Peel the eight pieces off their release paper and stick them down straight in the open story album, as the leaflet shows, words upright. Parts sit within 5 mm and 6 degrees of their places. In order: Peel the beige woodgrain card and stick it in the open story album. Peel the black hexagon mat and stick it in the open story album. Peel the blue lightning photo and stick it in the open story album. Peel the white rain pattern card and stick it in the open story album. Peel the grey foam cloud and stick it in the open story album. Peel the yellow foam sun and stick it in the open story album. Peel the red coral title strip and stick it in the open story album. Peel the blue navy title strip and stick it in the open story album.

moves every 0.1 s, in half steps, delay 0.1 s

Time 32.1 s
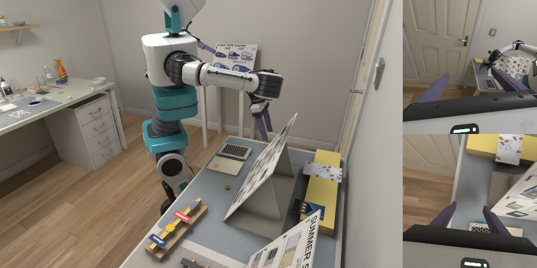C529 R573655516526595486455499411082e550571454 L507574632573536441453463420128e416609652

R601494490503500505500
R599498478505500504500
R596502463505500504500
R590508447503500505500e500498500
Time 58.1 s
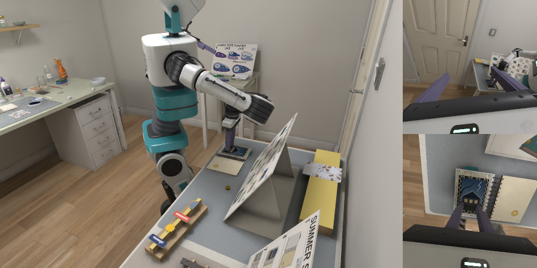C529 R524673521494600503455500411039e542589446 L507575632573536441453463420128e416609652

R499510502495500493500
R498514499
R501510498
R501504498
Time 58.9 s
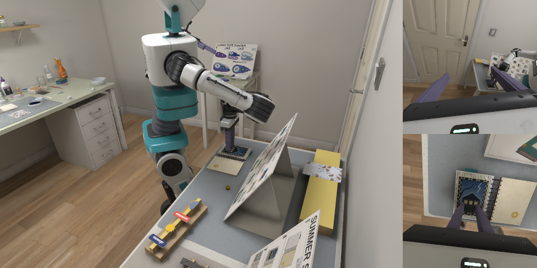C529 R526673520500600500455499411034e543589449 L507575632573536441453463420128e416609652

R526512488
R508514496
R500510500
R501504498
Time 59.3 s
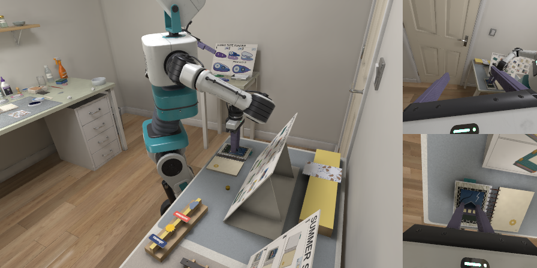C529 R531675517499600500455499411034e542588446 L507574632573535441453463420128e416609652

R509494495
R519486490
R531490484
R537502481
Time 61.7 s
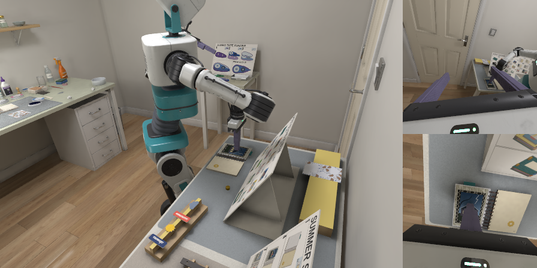C529 R532673517500600500455500411000e542587445 L507575632573535441453463420128e416609652

R498510499
R499504502
R491494505
R480486509
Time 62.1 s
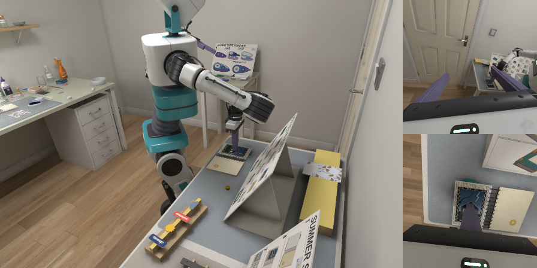C529 R531675517500600500455500411000e542588446 L507574632573535441453463420128e416609652

R469490516
R463502519
R474512512
R491516505
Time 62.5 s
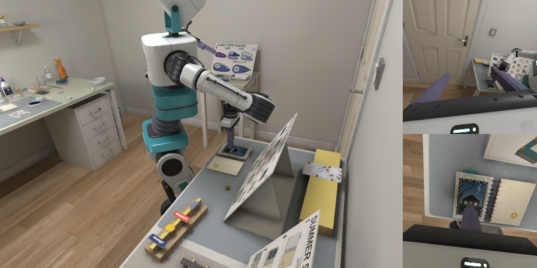C529 R525673520500600500455500411000e543590449 L507574632573535441453463420128e416609652

hold
hold
hold
R503482500e507484498
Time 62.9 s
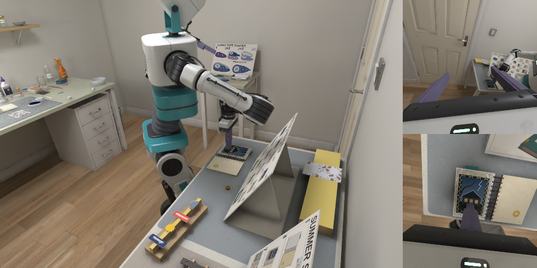C529 R524675521500600500455500411000e543592450 L507574632573535441453463420128e416609652

R508456499502500501540
R529438506500500500540
R554434511500500500540
R577444517499500502540
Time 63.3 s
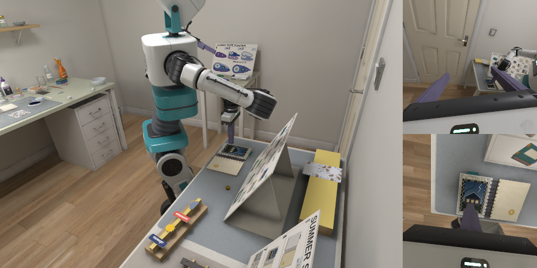C529 R528665522500600500455500411000e544587449 L507574632573535441453463420128e416609652

R591460518499500502540
R597474521502500501540e513472513
R601484522502500501540
R601486522500500500537
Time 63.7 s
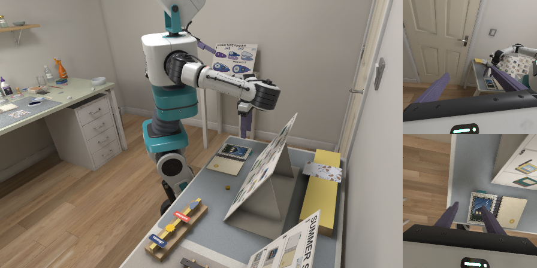C529 R548657526498600500455500411080e547579451 L507574632573535441453463420128e416609652

R600486520
R601486519501502498500
R601488516
R603490507
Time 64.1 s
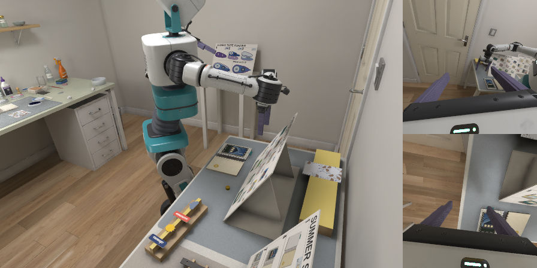C529 R570654530498600500454499411106e550577457 L507575632573536441453463420128e415609652

R603492495
R600496479
R599498465
R592502452501500498500
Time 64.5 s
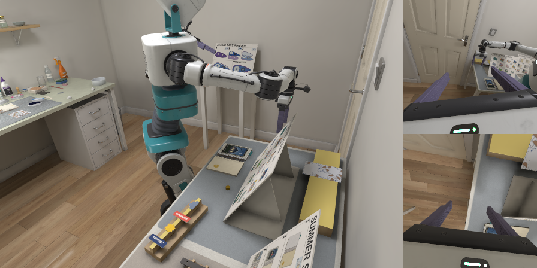C529 R592652528497600501454499411106e553576464 L507575632573536441453463420128e415609652

R587504439
R576506428
R566508420500502497500
R550508409
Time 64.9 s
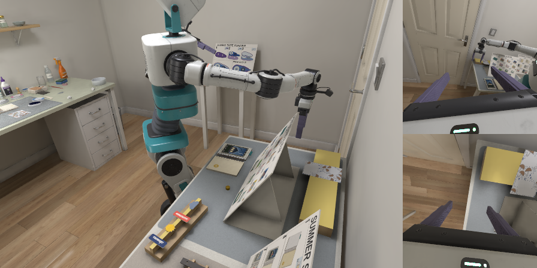C529 R610653514497600501454500411106e553575467 L507575632573536441453463420128e415609652

R532508402
R509508398500500500500
R490508399
R474506400
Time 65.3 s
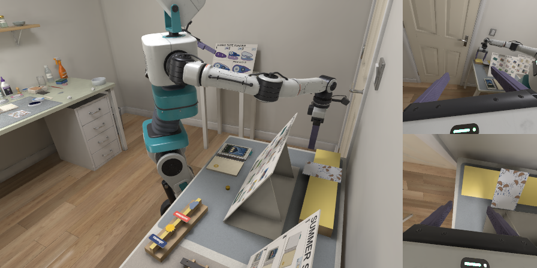C529 R615655492497600502454500411106e551575459 L507575632573535441453463420128e415609652

R461506406500502500500
R458504413
R460504423
R469504440
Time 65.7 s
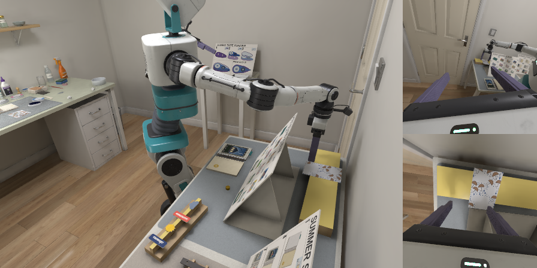C529 R607656472498600502453501412106e543575441 L507574632573535441453463420128e416609652

R479502459
R489502478
hold
hold
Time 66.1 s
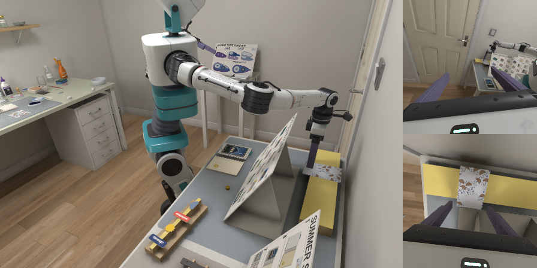C529 R603656465497600502453501412106e537574433 L507574632573535441453463420128e416609652

hold
R492520504
R486540507499500502500
R488546505
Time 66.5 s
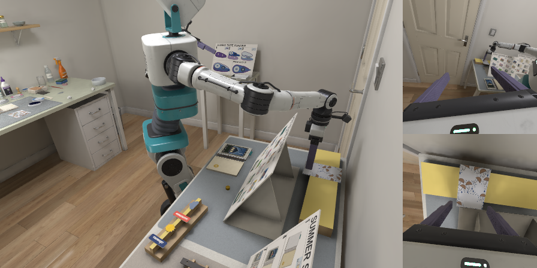C529 R602659465497600502453500412106e537575433 L507575632573535441453463420128e415609652

R493540505e503508505
R496532502
R499522502
hold
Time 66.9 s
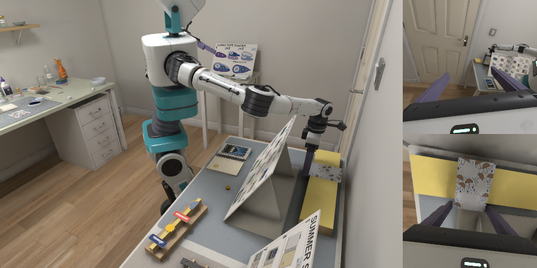C529 R600667466496600501453499412106e538577434 L507575632573536441453463420128e416609652

hold
R500498500500500500486
hold
R500500500
hold
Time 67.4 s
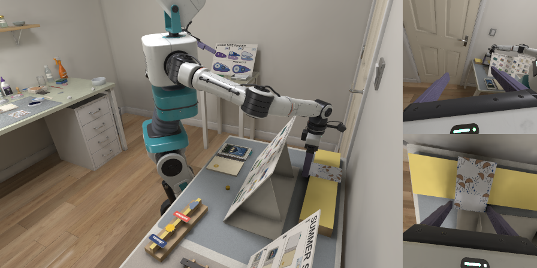C529 R600668466496600501453499412105e538578435 L507574632573536441453463420128e416609652

hold
hold
R500500500500500500495
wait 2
R500498500
R500492500
R502478501
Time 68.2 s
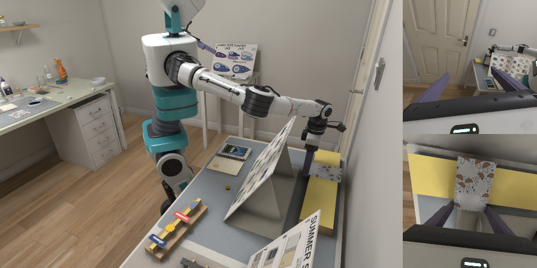C529 R600668466496600501453499412096e538578435 L507575632573535441453463420128e416609652

R505468509
R513462529500496500500
R522464549500492503500
R533468566500490503500
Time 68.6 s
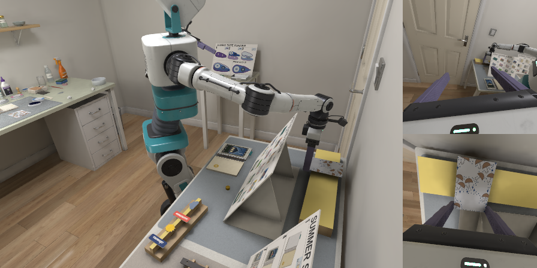C529 R601662469497600501454500411096e539576435 L507574632573535441453463420128e416609652

R539476582502488501500
R536482592502486501500
R525486596500486500500
R505486598500486500500
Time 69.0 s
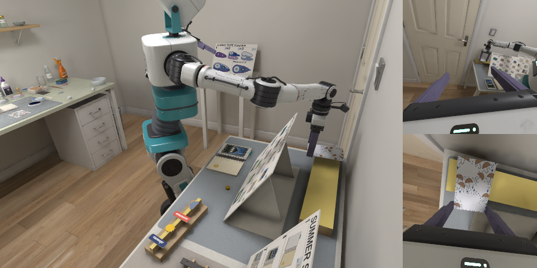C529 R609656486494600502462500407096e548575450 L507574632573536441453463420128e416609652

R485488597502486501500
R463490592502486501500
R449492587500486503500
R436494580502486504500
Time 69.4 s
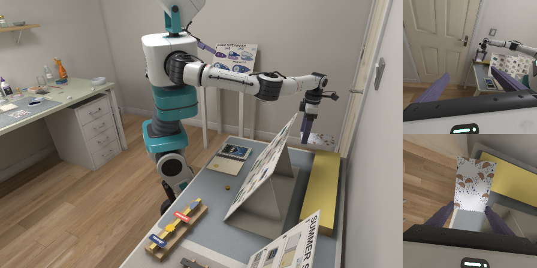C529 R606653507493600501472500404096e552575461 L507575632573536441453463420128e416609652

R430494575502486504500
R424494570502486504500
R420492566502486504500
R416492560502486504500
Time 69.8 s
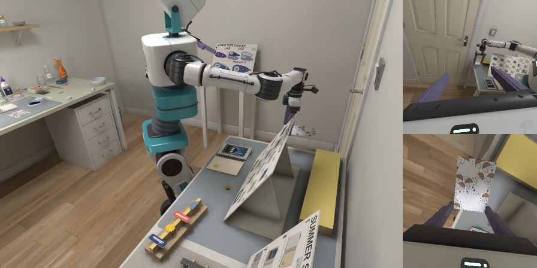C529 R592652524491600501483500401096e553576464 L507575632573536441453463420128e416609652

R416492555502486504500e504496514
R412490549500486503500
R409488544500486503500
R410490537501488506500
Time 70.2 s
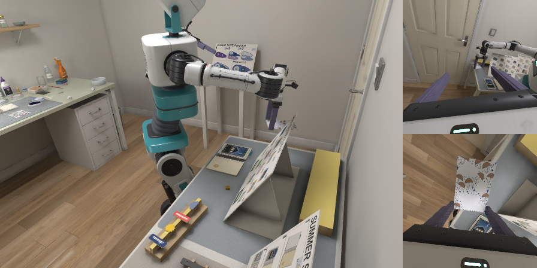C529 R573650536490599501493500400096e553575466 L507574632573535441453463420128e416609652

R418492530501490506500
R437492523500492503500
R457494514
R476498506
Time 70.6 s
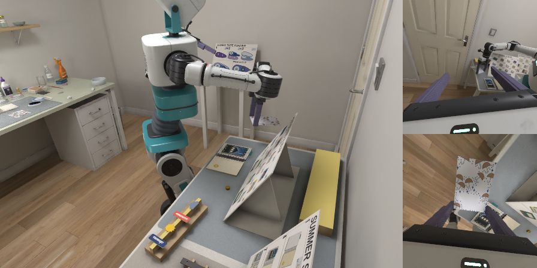C529 R556648543488599500501500400096e554576469 L507575632573535441453463420128e416609652

hold
R500500500500498500500
hold
B499500499
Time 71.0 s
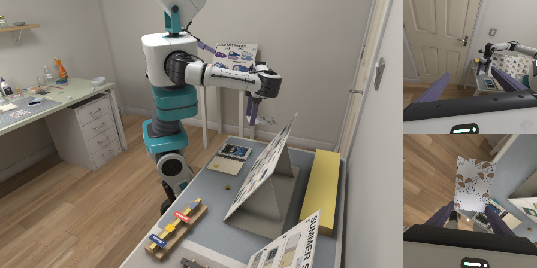C529 R553648544487599500502500400096e554576469 L507575632573536441453463420128e416609652

B495500492
B487500479
B477501464
L498498496 B469501450
